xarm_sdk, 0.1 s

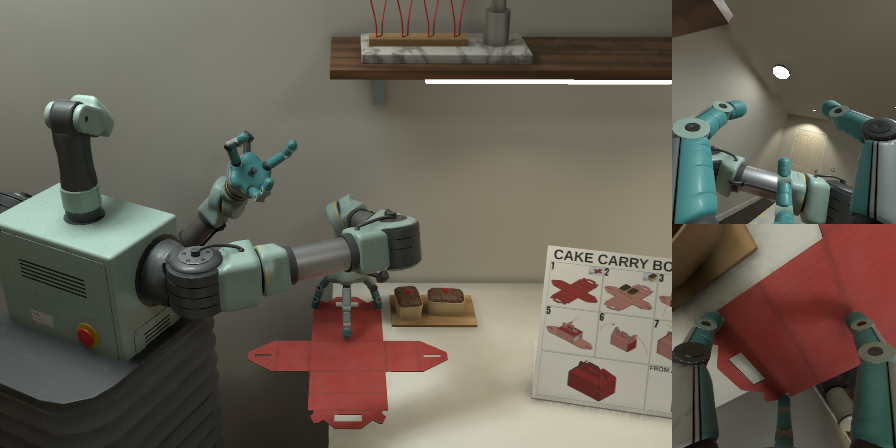R 500 -260 15, -7 -4 -100, -84 54 3, 142, tips 0 -82 147, 71 41 147, -71 41 146. L 333 -178 448, -33 -66 68, -30 76 59, 94, tips 0 55 147, 48 -27 146, -48 -27 147. Base. Camera -895 -987 1102, 77 42 -48, 47 -88 0
right.set_servo_cartesian([500.1, -259.8, 15.1, 178.1, -3.9, -122.6])
right.set_gripper_position(850)
right.move_thumb(0.0, -81.5, 146.8)
right.move_index(70.7, 40.8, 146.7)
right.move_middle(-71.0, 41.3, 146.4)
left.set_servo_cartesian([332.7, -177.6, 447.9, 40.8, -26.3, 0.5])
left.set_gripper_position(564)
left.move_thumb(0.0, 55.1, 146.5)
left.move_index(47.7, -27.3, 146.4)
left.move_middle(-48.0, -27.4, 146.6)
base.move(0.0, 0.0, 0.0)

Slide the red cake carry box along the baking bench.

right.set_servo_cartesian([504.5, -256.9, 12.5, 177.3, -4.2, -122.0])
right.set_gripper_position(796)
right.move_thumb(0.0, -78.1, 147.9)
right.move_index(70.7, 40.8, 146.8)
right.move_middle(-68.6, 38.0, 147.6)
left.set_servo_cartesian([332.9, -177.9, 447.7, 40.8, -26.4, 0.4])
left.set_gripper_position(566)
left.move_thumb(0.0, 55.9, 146.0)
left.move_index(47.9, -27.4, 146.4)
left.move_middle(-48.0, -27.4, 146.4)
